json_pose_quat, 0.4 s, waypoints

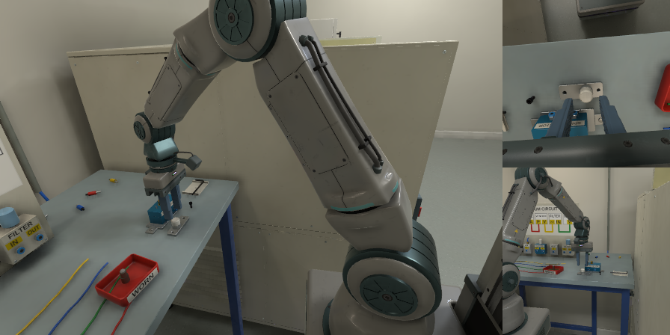R 514 -199 64, 0 0 -100, 5 100 0, 36. Base. Camera 184 312 453, 20 -87 -44, -98 -20 -5
{"arm": {"position": [0.514, -0.199, 0.064], "rotation": [0.002, 0.027, 1.000, 0.000], "gripper": 0.036}, "base": [0.000, 0.000, 0.000]}

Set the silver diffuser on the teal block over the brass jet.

{"arm": {"position": [0.514, -0.200, 0.028], "rotation": [0.001, 0.027, 1.000, 0.000]}}
